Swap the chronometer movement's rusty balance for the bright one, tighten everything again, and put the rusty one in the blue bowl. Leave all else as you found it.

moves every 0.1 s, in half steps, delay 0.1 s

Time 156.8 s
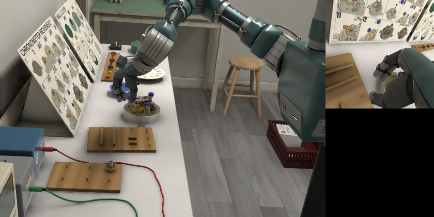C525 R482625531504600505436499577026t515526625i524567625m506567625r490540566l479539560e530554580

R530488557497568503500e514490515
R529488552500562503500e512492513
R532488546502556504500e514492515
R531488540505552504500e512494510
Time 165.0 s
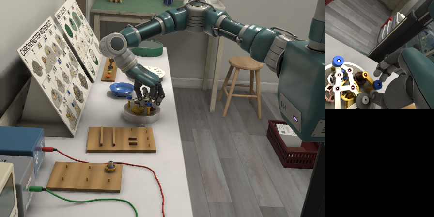C525 R498638556508600499599492492024t515528624i524568625m506566625r490540563l479539557e534572594

Rr500500502l500500502
Ri500499500r500500502
hold
R501500498500504500500t501497500
R501498498500524500500
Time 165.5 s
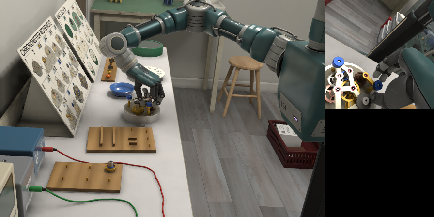C525 R498638556508600499599492492023t514528624i524565625m506566625r490540566l478539559e535572595

R503496500500552500500
R504496501500584500500t502497501e541508544
R505494504502606501500t504497501
R505494504502616501500e583508569
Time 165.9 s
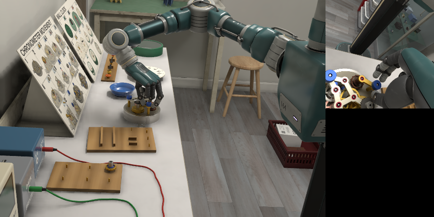C525 R498638556507600496588492453022t513529624i524565625m507566625r490540566l478539559e539574599

R506496502499618502500t503497501
R506496500499620502500t501500500
R504496498499620502500t499502500
R504496498499618502500
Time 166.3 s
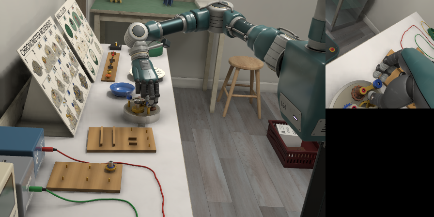C525 R499638557502600493525493403025t517526625i524565625m507566625r490540566l478539559e557577613

R504498498499614502500t499502500
R505498497499604502500
R507498495500592503500t504502500
R509498492499586502500t508501500
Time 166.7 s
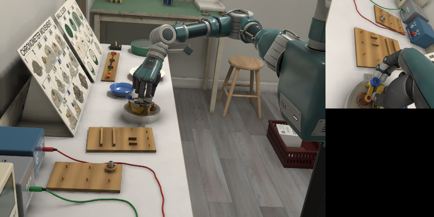C525 R498638557497600494452493413023t508528624i524567626m507566625r490540566l478539559e578584621

R511498491500584500500t511501500i500498500
R512498489500582500500t514500501
R507498492500580503500t508499500
R501498496499582502500t499499500
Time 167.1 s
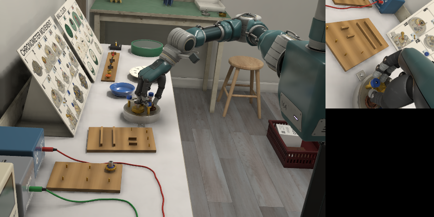C525 R499637556494600497412493453021t518529624i524565626m507566625r490540566l478539559e585587623

R500498494499584502500t497499500
R500498494502588501500
R500498494502596501500t498500500
R500498494500604500500e378460455
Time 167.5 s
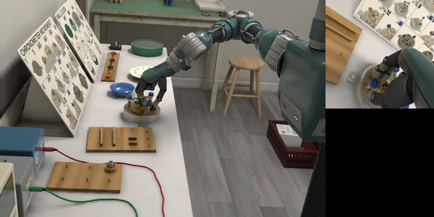C525 R499637556493600501401493510022t516529624i524565626m507566625r490540566l478539559e578585621

R498500493500612500500
R500500494502616501500e362456421
R501502496503618500500e378464415
R501500496503618497500e397454411
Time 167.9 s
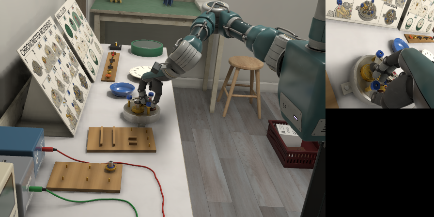C525 R499638556494600505436492577022t515529624i524565626m507566625r490540566l478539559e552577610

R501500496501618496500e420448418
R500498497501614498500e441446425
R501500498501598498500e461464445
R503500500501574498500e477470462
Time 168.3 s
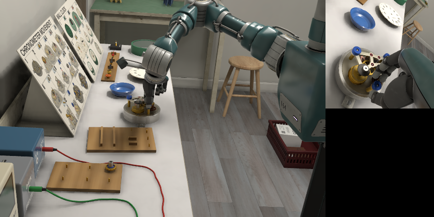C525 R498638556500600507511493599022t515529624i524565626m507566625r490540566l478539559e535567594

R503500500501540498500
hold
hold
Rt500502500i500496500m500497500
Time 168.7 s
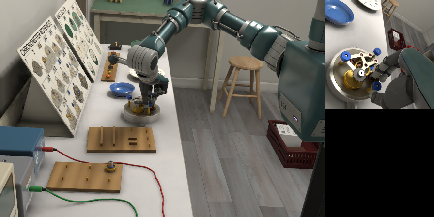C525 R498638556503600508535492593021t515529624i524565626m507565625r490540566l478539559e532564589

Rt500504500i500494500m500495500
Ri500494500
R503500497t500499500i500494500m500495500
Ri500494500m500495500
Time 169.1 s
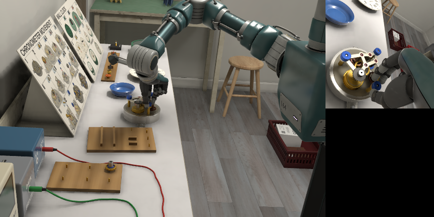C525 R498638556503600508535492593014t515531624i524559626m507561625r490540566l478539559e532564588

Ri500494499m500495500
Rt500501500i499497499m499500500
Rt500506499i498496498m499499499r500500499
Rt501511497i498495498m500497498r500500497l501500498
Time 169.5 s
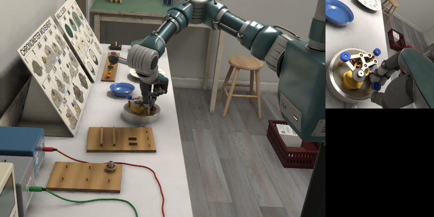C525 R499638556503600508535492593013t515529624i524555626m506558625r490540566l478539559e532564589

Rt501513496i498492497m500494497
R503500497499494502500t501511497m500494498r500500497l501500497
R504500498499472502500i498491497r500500497
R504498498500446500500r500500497l500500498
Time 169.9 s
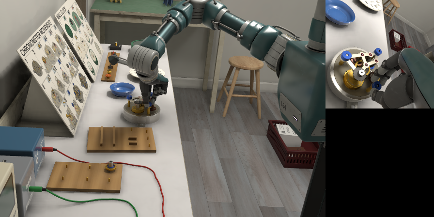C525 R498638556502600507532492595010t515532624i524556626m506558624r490540562l479540556e532564589

R504500498500416500500r500500497l500500498e529488531
R504500498500394500500t500511497r500500497l500501498
R507500498500382500500
R507500498500380500500m500496499r500501498l500501498e589538590
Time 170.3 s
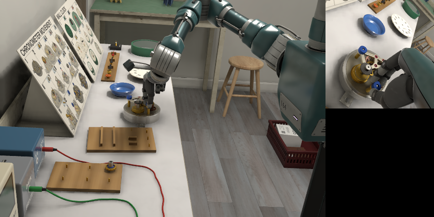C525 R498638556498600507472493596009t516532624i524555626m506557624r490540559l479540554e538562594

R508500497500380500500e614582607
R508500499500382500500e638596606
R509500502500386500500t499510497m500496498r499501499l500501499
R510500501502390501500
